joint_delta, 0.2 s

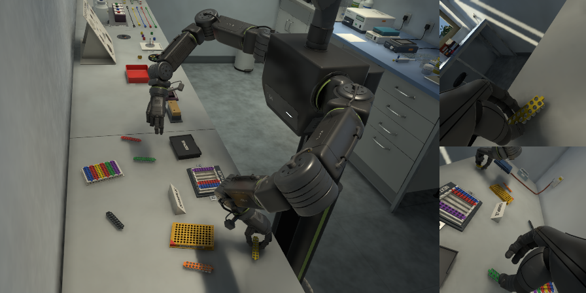R joints 90 74 -116 110 112 -37 -52, 429 -261 127, 0 0 -100, 35 94 0, 23, tips 13 22 104, 20 57 106, 5 57 105, -8 34 56, -18 33 50. L joints 84 41 -134 115 93 -74 -136, 269 236 21, 0 0 -100, 89 -46 0, 12, tips 13 -28 104, 20 -53 105, 6 -53 105, -8 -33 52, -17 -33 47. Torso joints 831. Base. Camera 709 784 810, -37 -74 -56, -92 37 12

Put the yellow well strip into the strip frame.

R500500500500500501500499t500501500i500500500m500500500r500500499l500500499 L542539523532569497544488t501487495i499508498m500507498r500500499l500500498 B500500500
